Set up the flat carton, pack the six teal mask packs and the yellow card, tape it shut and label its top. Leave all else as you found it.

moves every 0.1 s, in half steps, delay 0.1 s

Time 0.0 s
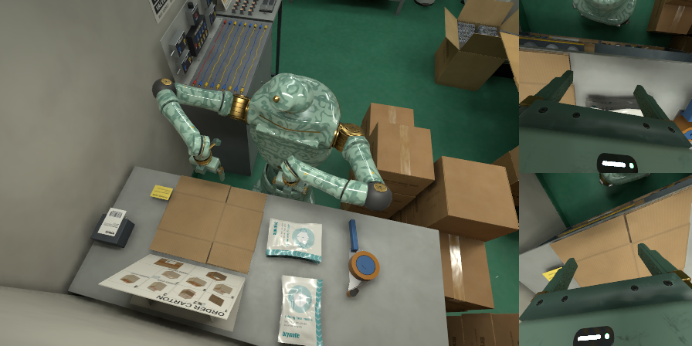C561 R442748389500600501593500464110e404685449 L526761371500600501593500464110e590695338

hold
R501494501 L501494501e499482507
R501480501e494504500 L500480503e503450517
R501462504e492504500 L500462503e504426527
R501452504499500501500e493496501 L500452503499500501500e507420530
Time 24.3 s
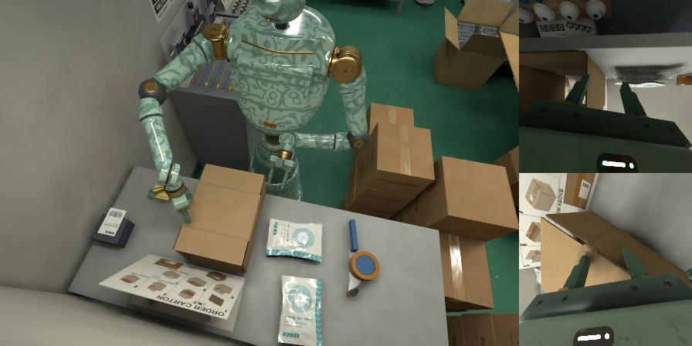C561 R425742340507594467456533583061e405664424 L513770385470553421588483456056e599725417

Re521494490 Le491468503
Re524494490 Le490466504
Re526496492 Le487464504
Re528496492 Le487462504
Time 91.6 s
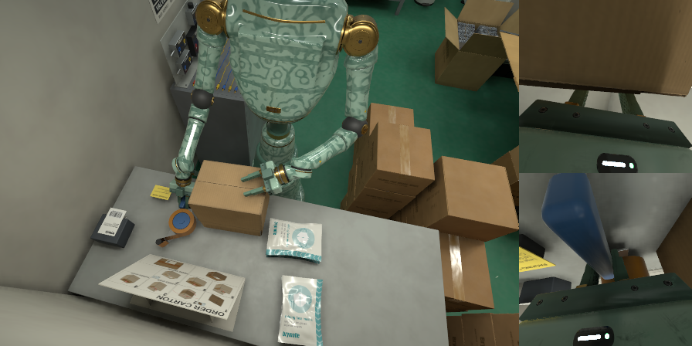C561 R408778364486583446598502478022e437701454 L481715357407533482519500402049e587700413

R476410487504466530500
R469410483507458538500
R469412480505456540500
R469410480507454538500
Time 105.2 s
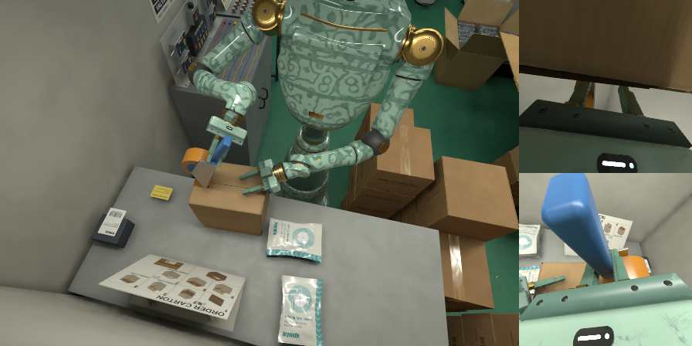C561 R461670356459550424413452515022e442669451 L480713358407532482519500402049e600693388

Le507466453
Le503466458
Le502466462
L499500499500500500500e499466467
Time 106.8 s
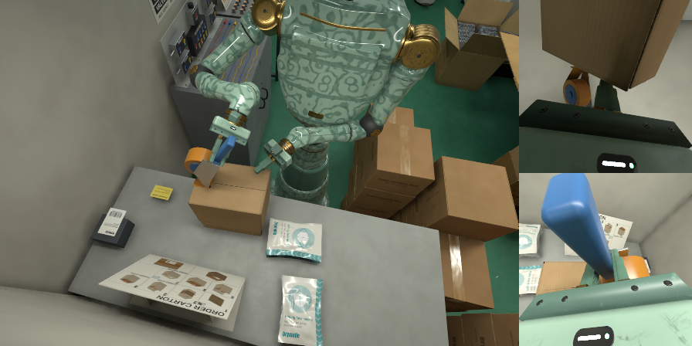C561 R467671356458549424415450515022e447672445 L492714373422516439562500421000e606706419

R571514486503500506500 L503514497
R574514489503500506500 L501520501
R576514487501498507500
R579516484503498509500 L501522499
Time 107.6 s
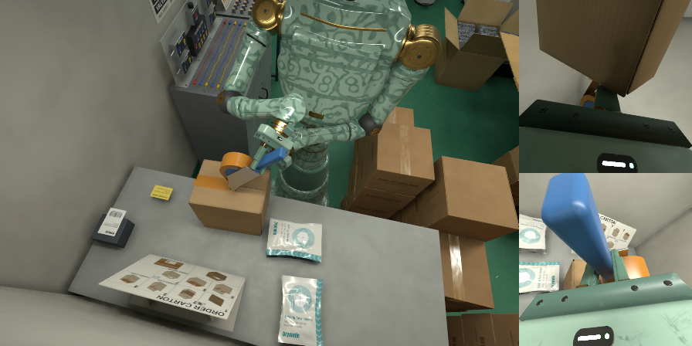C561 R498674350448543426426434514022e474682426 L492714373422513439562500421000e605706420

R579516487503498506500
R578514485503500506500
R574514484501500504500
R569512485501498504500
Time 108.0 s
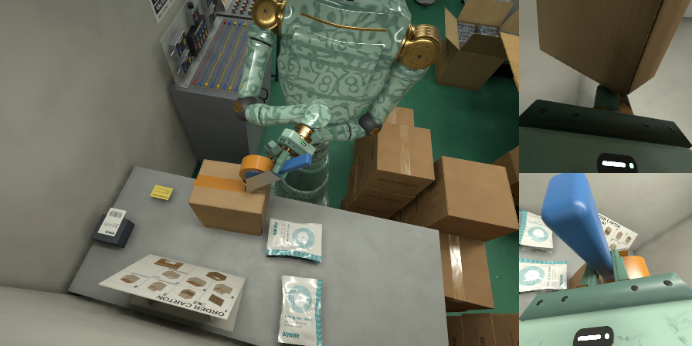C561 R513676348446540426431429513022e486683422 L492714373422512439562500421000e605706420

R559512489503498503500
R550512491501498501500
R538510490501500501500
R530510493501500501500
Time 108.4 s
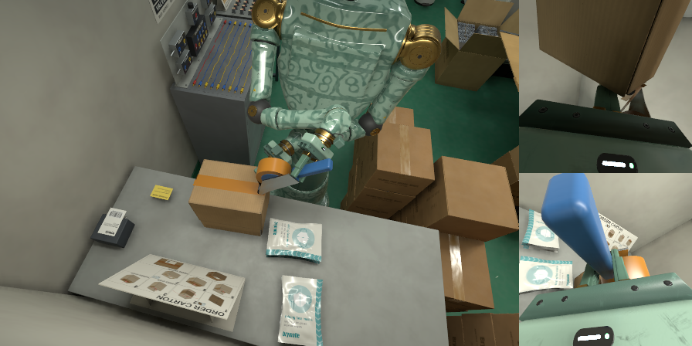C561 R527678345443537427436424511022e499683418 L492715373422512439562500421000e605706420

R523510495500500500500
R517510494500498500500
R513510496500498500500
R504510496501500504500
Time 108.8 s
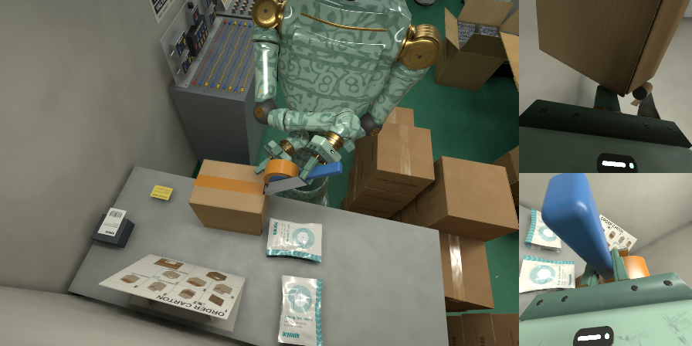C561 R532680344443537427437423511022e502682417 L492715373422512439562500421000e605706420

R503508497501500507500
R501510499501500507500
R499512499
R493514499
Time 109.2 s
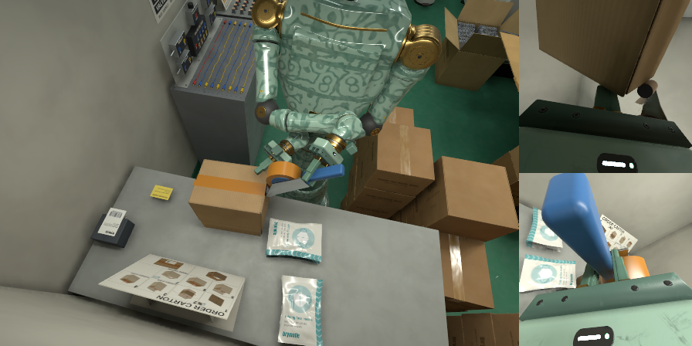C561 R533682344441535427440421510022e504682417 L492715373422512439562500421000e605706420

R489512500
hold
hold
hold
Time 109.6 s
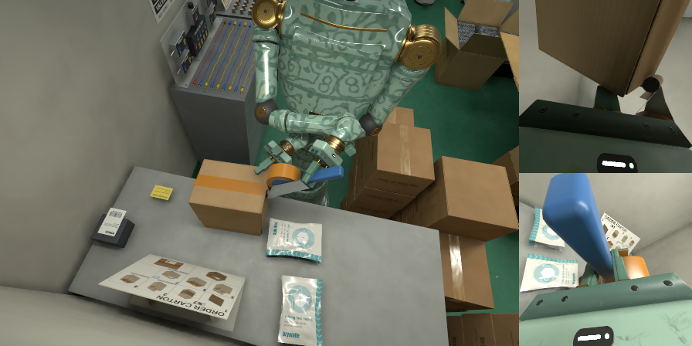C561 R533684344443536427438423511022e503683417 L492715373422512439562500421000e605706420

R492510500 L501520499
R489522500
R489534500
R490540499
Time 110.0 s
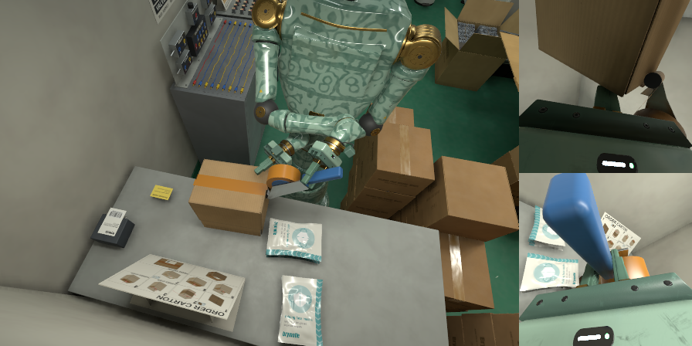C561 R533687344443536427438423511022e502683418 L492715373422513439562500421000e605706420

R492544500
R492542500
R487528501501500507500
R484514501501500501500
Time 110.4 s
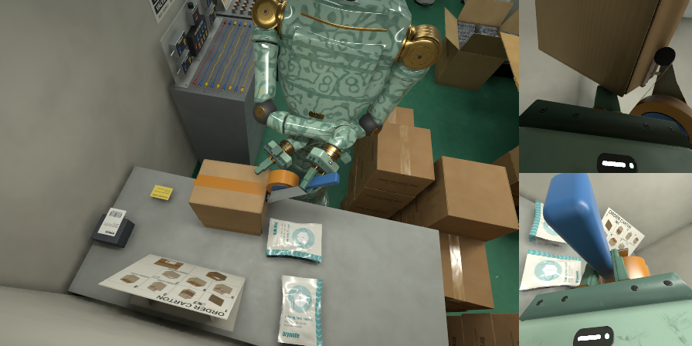C561 R533696344442536427438423511022e501684419 L492714373422513439562500421000e605706420

R479496501500500497500
R476484501499500493500
R475480503499500493500
R476480504499500493500
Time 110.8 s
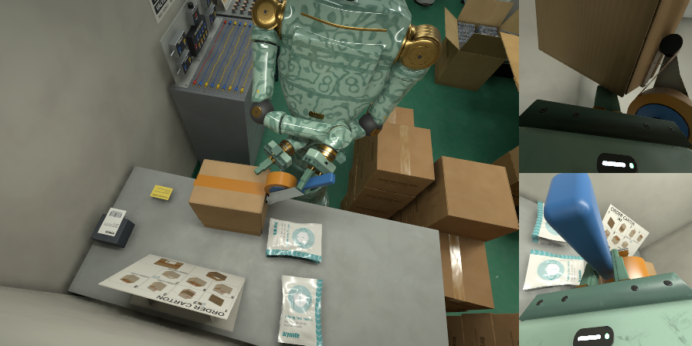C561 R530696345446540426431428512022e497685420 L492715373422513439562500421000e605706420

R477480503499500493500
R476478501499500493500
R476480501497500491500e476496501
R475482503497500491500e475496503
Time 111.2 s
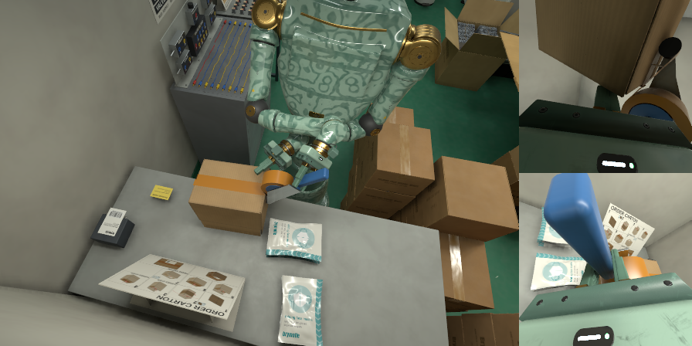C561 R526693345450544426425435512022e493685421 L492714373422513439562500421000e605706420

R475484503497500491500e476498504
R477486503497500491500e480498505
R499486499500500497500e504498496
R526480495
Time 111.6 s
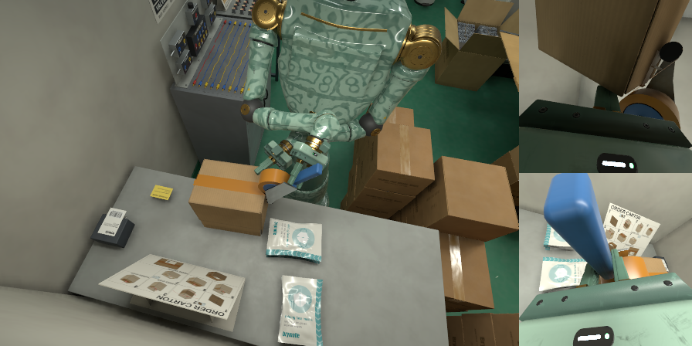C561 R523690346454547425419443514022e489685422 L492715373422513439562500421000e605706420

R548462489
R554448489
R535460493
hold
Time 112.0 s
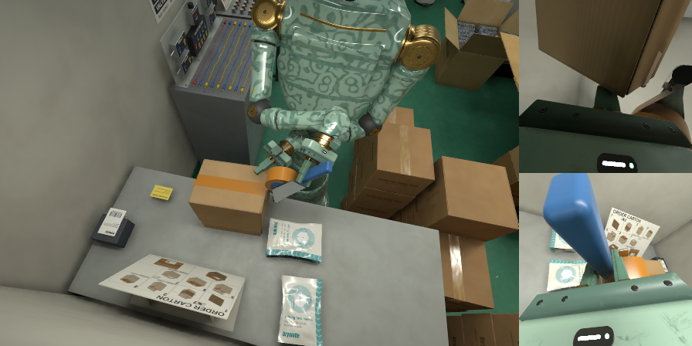C561 R531683344454547425419443514022e498684419 L492715373422513439562500421000e605706420

hold
hold
R500498500
R503498500500500503500
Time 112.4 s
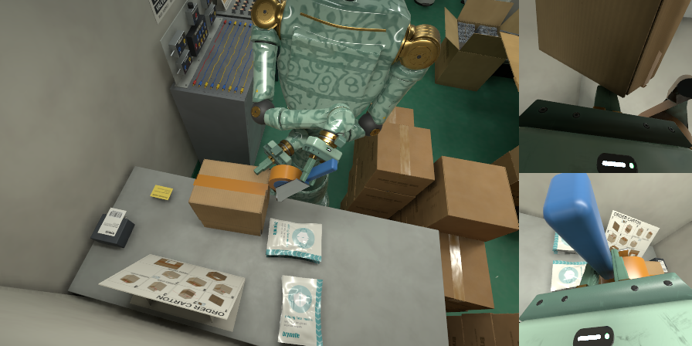C561 R532681344454547425419443514022e500683418 L492715373422513439562500421000e605706420

R497494503492506494500 L503510500
R486488506480518480500 L501492501
R480484508469528469500 L511478500514506503540
R480484511465530464500 L531468500528516520540
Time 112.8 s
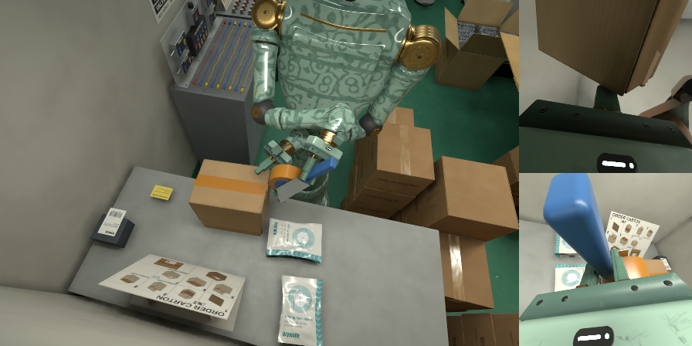C561 R531680344453545424416450522022e500685419 L492714373422515439562500421000e606706420

R482488513466528463500 L552474499539522529540
R479490513466526463500 L565480498545526531516
R476494513466526463500 L572484496546528530500
R472496514466524460500 L576490495546528527500
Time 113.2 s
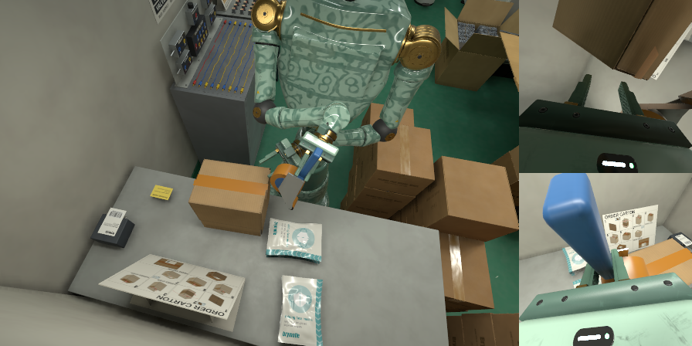C561 R527678346450541424414484548022e501689424 L502709372412514454548530418050e620706412

R470498515466522460500 L581492494549528524500
R469502517468522459500 L585494492551528520500
R466506517468522459500e483518531 L588496492551530517500
R464506518469522457500e480518534 L588496492552530516500
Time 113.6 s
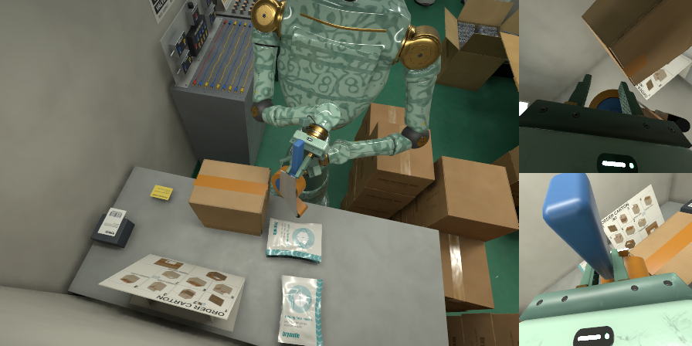C561 R520678350449537422426528562022e498695432 L521707371403510479522568430050e647693394

R460508519469520457500e481520538 L586496494552530513500
R459512521471520456500e484524544 L583496494552532510500e557410438
R456514524471520453500e481524547 L581496494554532506500
R456516524471520453500 L576498495552532502500
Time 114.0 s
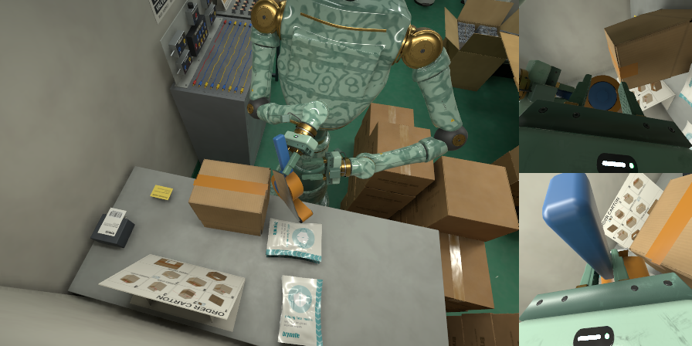C561 R513680353450536422446558561022e495698438 L536706370400506500505589454050e658679384

R453518524474520453500 L567496496552532499500
R450518526475520452500 L558496499552534496500
R450520529475518452500 L541498499541528496500
R449522531475518452500 L520500500520516497500
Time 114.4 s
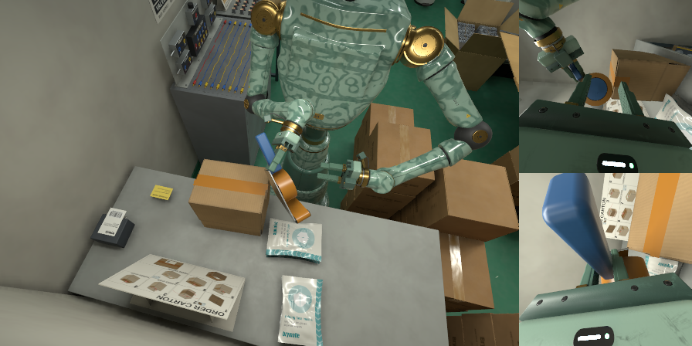C561 R503684357452539421480583552022e492702449 L551706369403501524499600491050e661665375

R447522532476520450500
R447522532479522447500
R449524534482522448500 L501498501500500500500
R447524535483522449500e492506558
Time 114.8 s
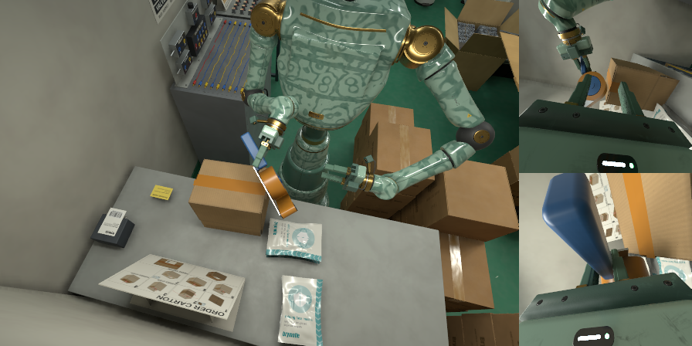C561 R492689364456542421519591538022e489705462 L553706369405500531500600500050e660664374

R446524536483522449500e494504557
R446524536485524448500e505504551
R447524538489526449500
R447522538492528449500
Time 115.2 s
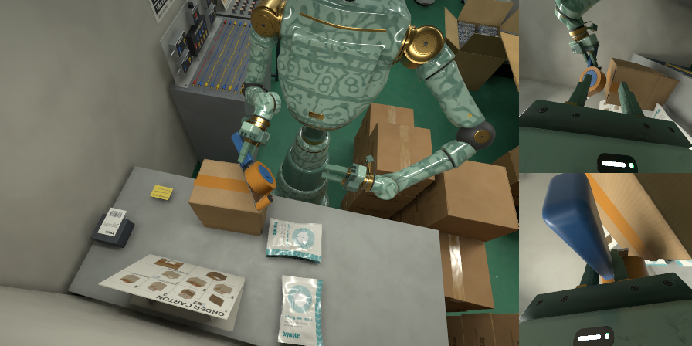C561 R481694371461549422557579522022e489706473 L553706369405500531500600500050e661664374

R450522538492528449500
R452520539495530449500
R453518541498532449500
R457516539499532450500e527504490
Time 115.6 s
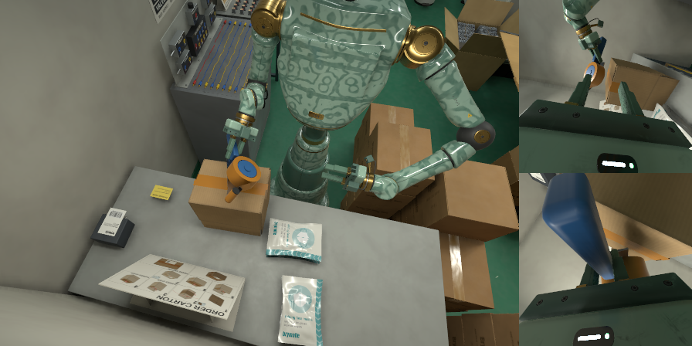C561 R470699378466560427585553504022e494707478 L553706369405500531500600500050e660664374

R459514538502534453500
R461512538505536453500
R467508535507536453500
R473504535510538456500
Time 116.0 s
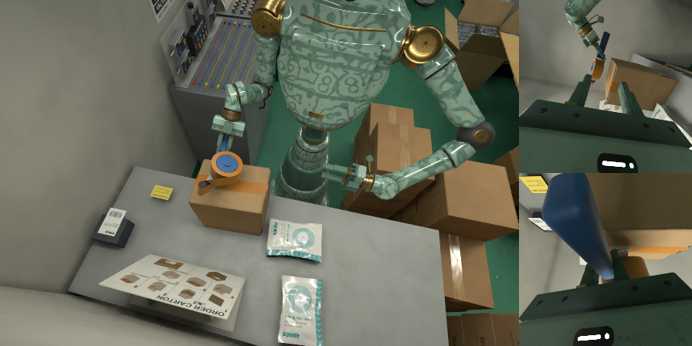C561 R461703387473572437596521482022e501708473 L553706369405500530500600500050e660664374

R481500527510530468500
R493498513
hold
R500496500499500501500 L500500503
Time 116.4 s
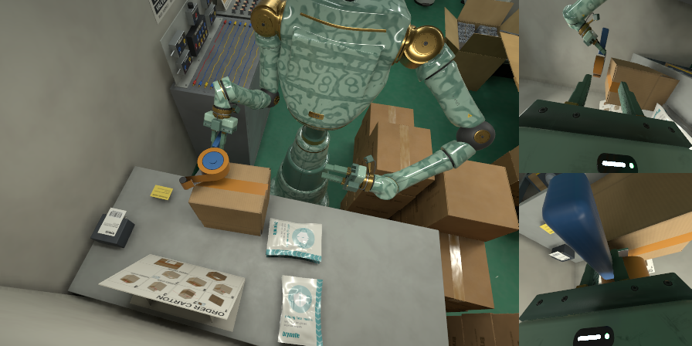C561 R456704392479582447593500464022e506706460 L553706369405500530500600500050e660664374

R500494500497500500500
hold
R500496500
Re487502513
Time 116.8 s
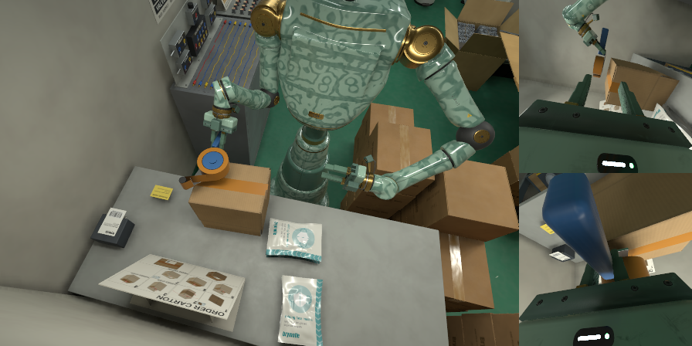C561 R456704392479582447593500464022e506706460 L553706369405500531500600500050e660664374

Re474504522
hold
hold
hold
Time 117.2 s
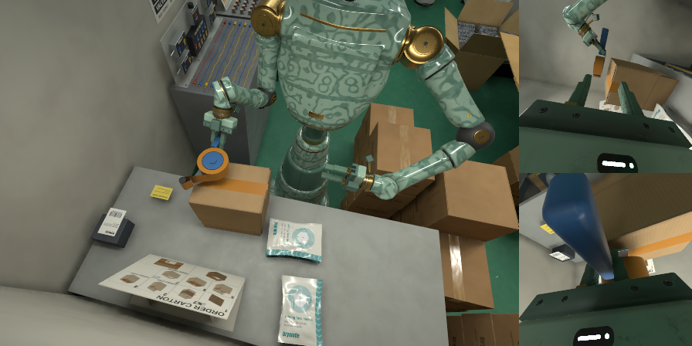C561 R456704392479582447593500464022e503707462 L553706369405500531500600500050e660664374

hold
R501496501496500501500 B501498501
B504489504
R497496503497500500500 B508477508
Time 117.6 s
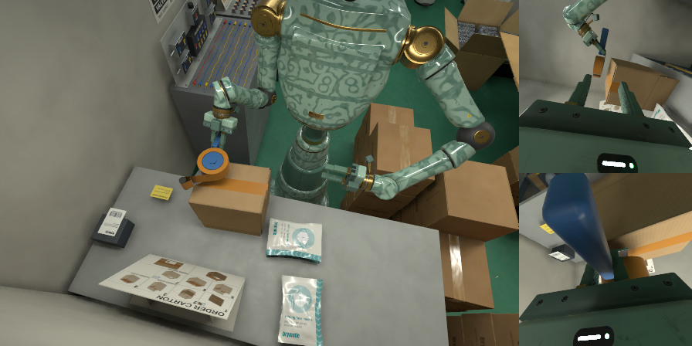C561 R456704392479582447593500464022e503707463 L553706369405500530500600500050e660664374

B513464513
B517454517
B520446520
B522442522
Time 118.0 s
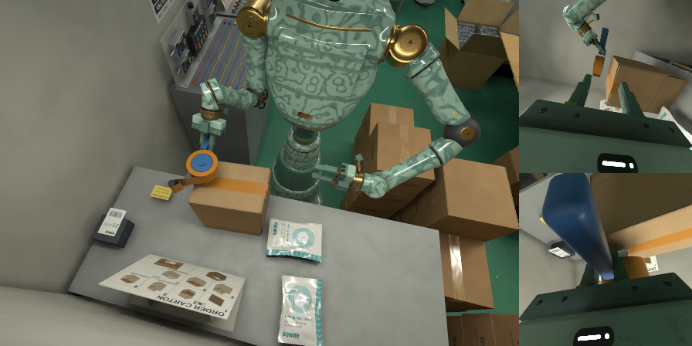C561 R444704389481582446594500467022e488707461 L542706369404500527500600500050e649664378

B523440523
R501498499 B522442521
B520447519
B516456516
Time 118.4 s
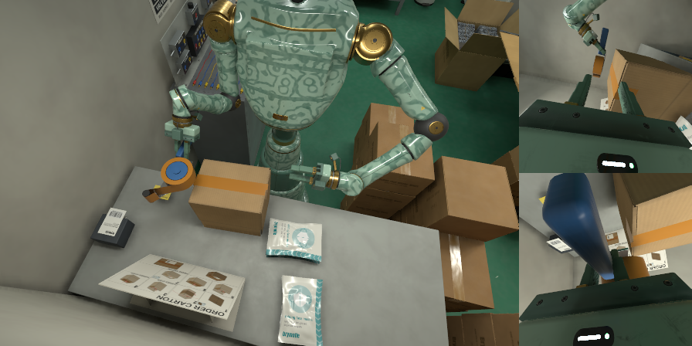C561 R422704381484582445596500473022e462707456 L521706368402500521500600500050e627664383

B512466513
R508492503 B508479508
R508492503
hold
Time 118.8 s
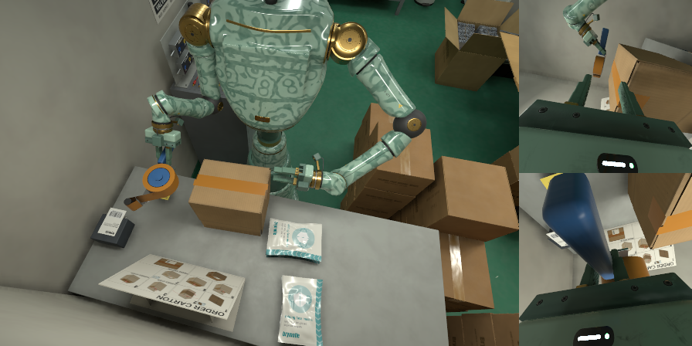C561 R408705376487582444597500477022e446707452 L508706366401500517500600500050e614664386

hold
hold
hold
hold
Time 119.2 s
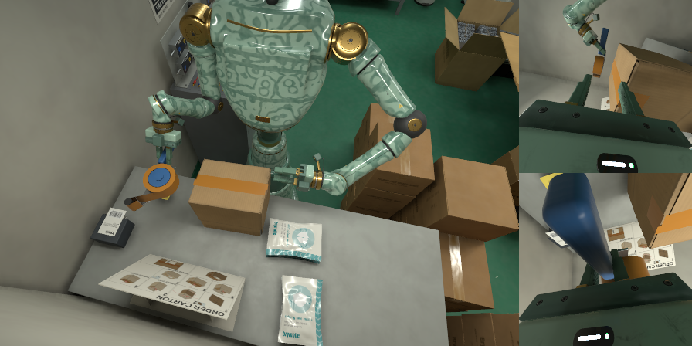C561 R410704376486582444597500477022e446707453 L509706366401500517500600500050e614664386

hold
hold
hold
hold
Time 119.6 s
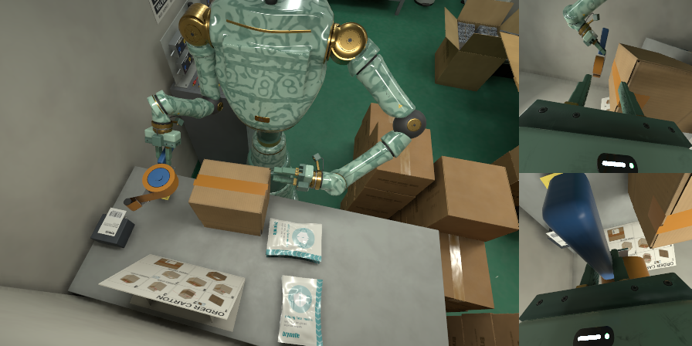C561 R410704376486582444597500477022e446707453 L509706366401500517500600500050e614664386

hold
R501502501 L500504500
R501512501e501516499 L501514501e501516501
R501526501e500532494 L501528501e501532501
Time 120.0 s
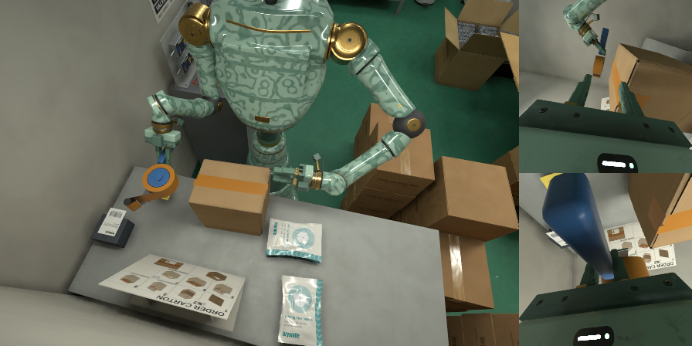C561 R409705376487582444597500477022e446707453 L509706366401500517500600500050e614664386

R501538501e500544494 L501542501e501546501
R500548500e499546504 L500550500e499552501
R500554500e496548510 L500558500e496554501
R500552503e494546508 L500554503e497552500
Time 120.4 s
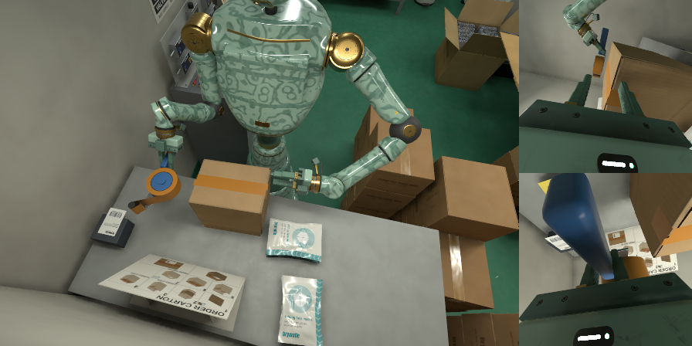C561 R409713376487582444597500477022e446715453 L509715366401500517500600500050e614673386

R501548501e496546504 L501550501e500550500
R501542501e499546499 L500544500e503548500
R501542501e499546499 L500544500e501548499
R500542500e497546497 L501546501e501548499
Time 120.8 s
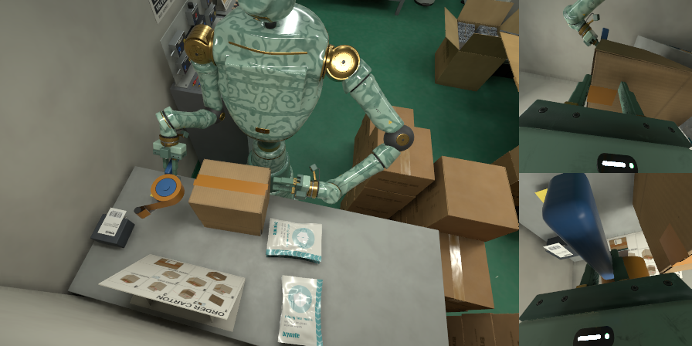C561 R409724376487582444597500477022e446725454 L509726366401500517500600500050e614683386

R500544500e497546500 L501548501e501548499
R500542500e499546499 L500546500e501548499
R501542501e497546500 L500544500e501546499
R501536501e497546494 L501538501e504544499
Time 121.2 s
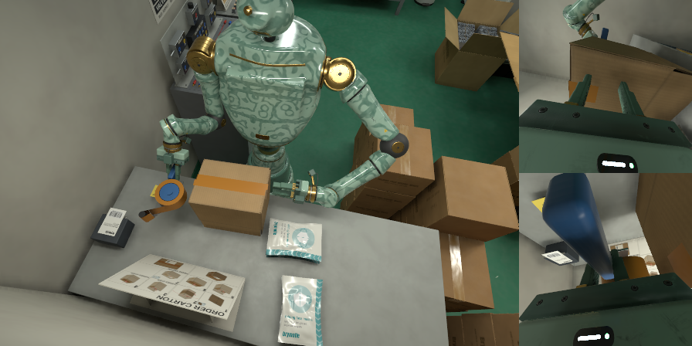C561 R409734376487582444597500477022e446735454 L509736366401500517500600500050e615694385

R501524501e497540486 L501526501e507536499
Re497522491 L499512501e506520500
hold
R500496503
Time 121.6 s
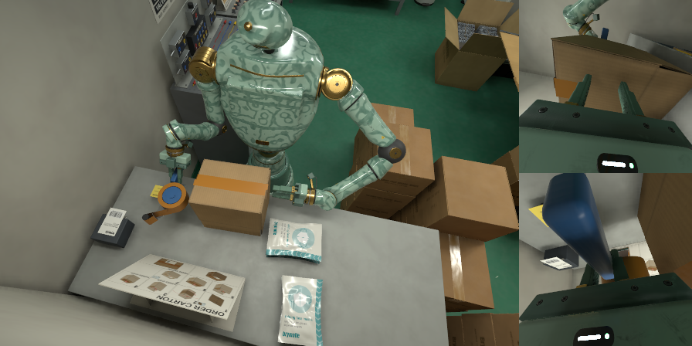C561 R410740376487582444597500477022e445743452 L509741366401500517500600500050e616701385

hold
hold
R496538479 L502518473
R493580459 L502536445
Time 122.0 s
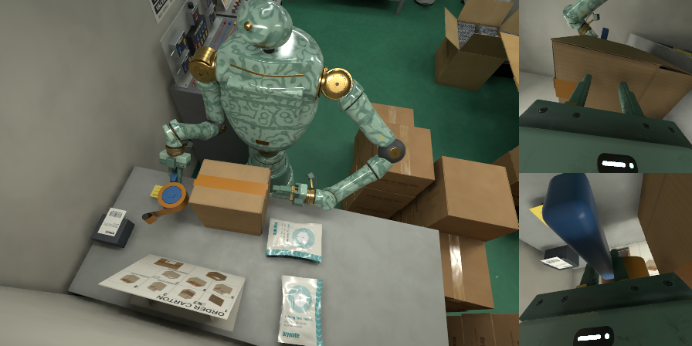C561 R409740376487582444597500477022e445743452 L509741366401500517500600500050e616701385

R492602452 L493546433
R495602455497498500500 L486546438500498500500
R496600459497496500500 L489528463
R497592463 L496510487
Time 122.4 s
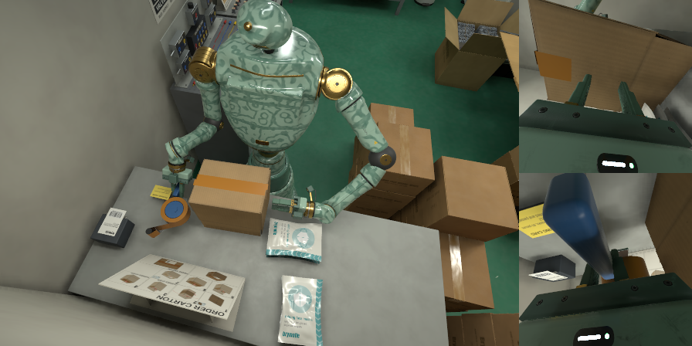C561 R408759366487582445597500477022e441744458 L508750354402500517500600500050e607706380

R499558479
R501520493
hold
hold
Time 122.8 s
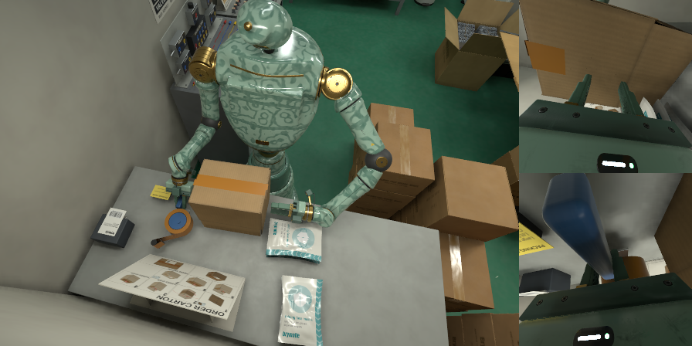C561 R408773361488582444598500478022e439743458 L507752352401500517500600500050e605707380

hold
hold
R500496500
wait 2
R500526500
R501554501
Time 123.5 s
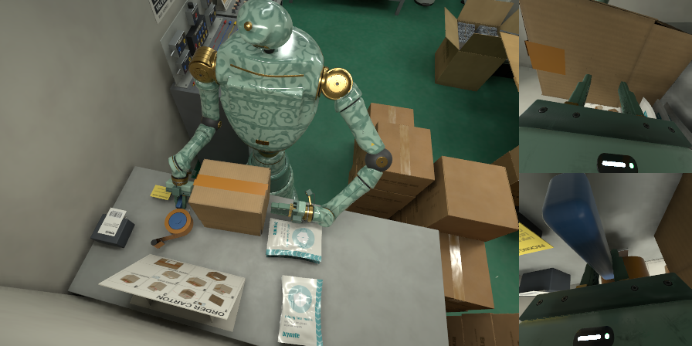C561 R408773361487582444598500478022e439743458 L507752352401500517500600500050e605707380

R503554503
R501532501
R501514501
R500508503
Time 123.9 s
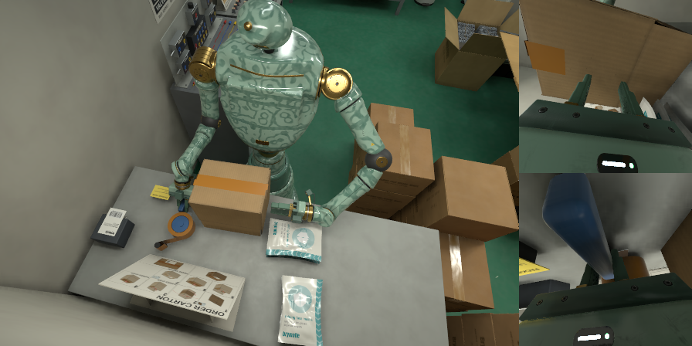C561 R408783361487582444598500478022e438743460 L507752352401500517500600500050e605707380

hold
hold
hold
R500498500500500500522
R500498500500500500534
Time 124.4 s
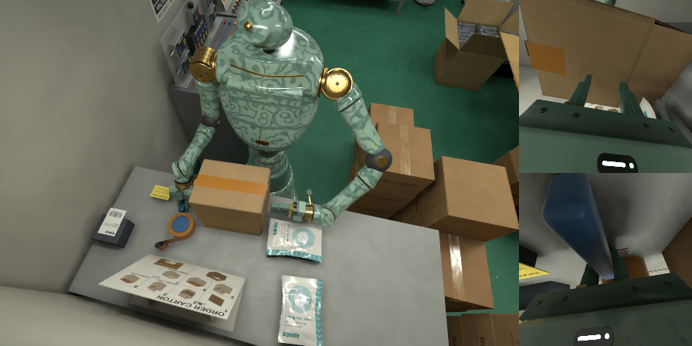C561 R408783361487582444598500478022e438743460 L507752352401500516500600500050e605707380

R501496504
R503490509
R504474518
R505458528
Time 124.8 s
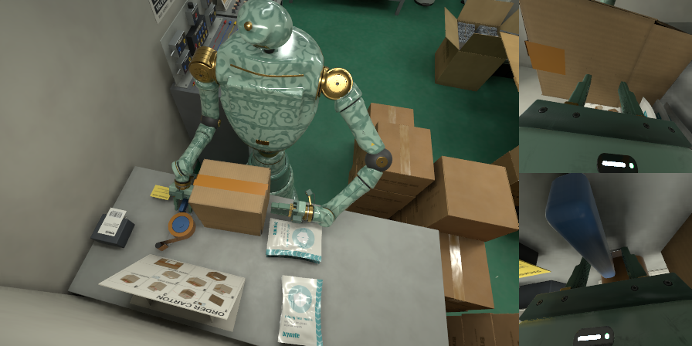C561 R408782362488582444598500478056e438743461 L507752352401500517500600500050e605707380

R510444538
R508438540499504501494
R498452524489522503500
R484468504477540505500
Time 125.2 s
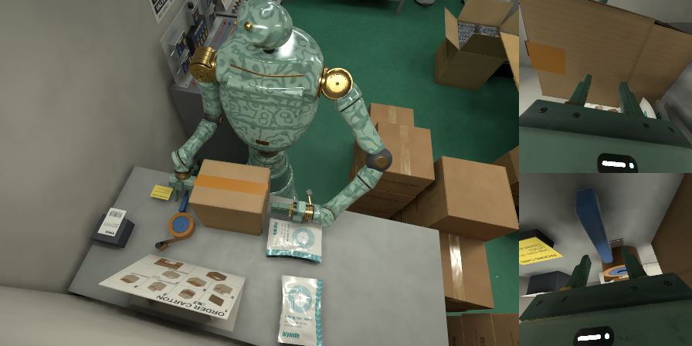C561 R409770369485581443597500476050e443744467 L507751352401500517500600500050e605707380

R476472490465544510500
R475466486456534512500
R479458484448518512500
R486452483442502509500
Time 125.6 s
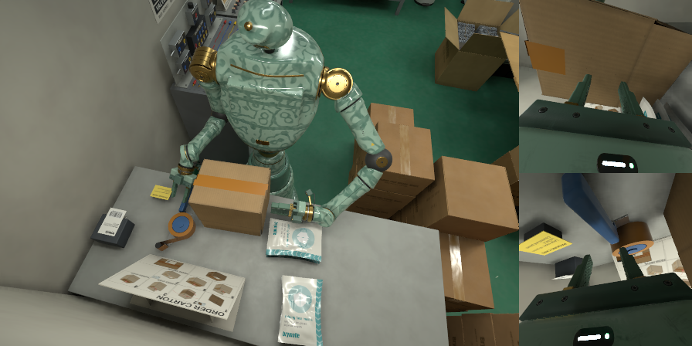C561 R405765368466566433588497452050e450743470 L507752352401500517500600500050e605707380

R497452483441484505500
R509454483445470501500
R520460486452460494500
R527466487459454487500
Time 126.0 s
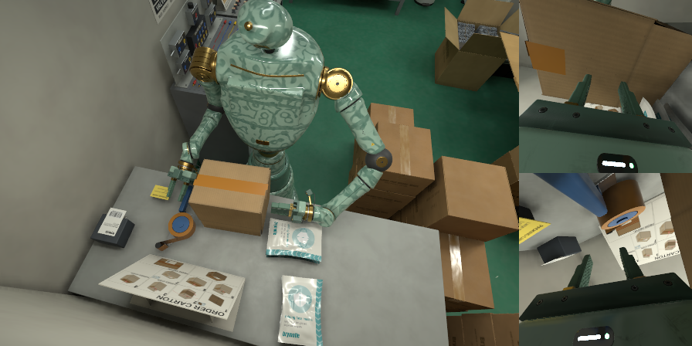C561 R404755364471534410591482464050e441741483 L507752352401500517500600500050e605707380

R533474490468450481500
R537480495476446479500
R538488499485442476500
R535494505492442474500
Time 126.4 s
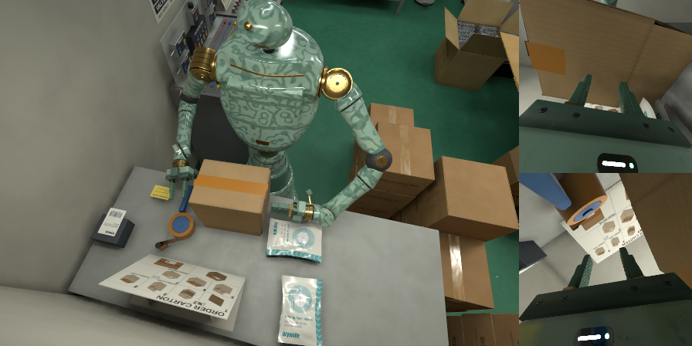C561 R412749362507512401594466502050e407728487 L507751353401500517500600500050e605707380

R531498509499444473500e380394416
R528502512504444473500e423420416
R525504514513444473500e450442420
R522508517519444473500
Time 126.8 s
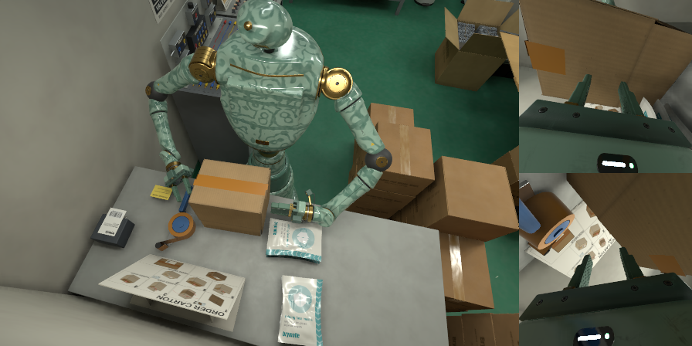C561 R419749363546504411577449538050e382708472 L507751352401500516500600500050e605707380

R521510519524446473500
R520510517528450475500
R517508517534452478500
R514508514538454476500
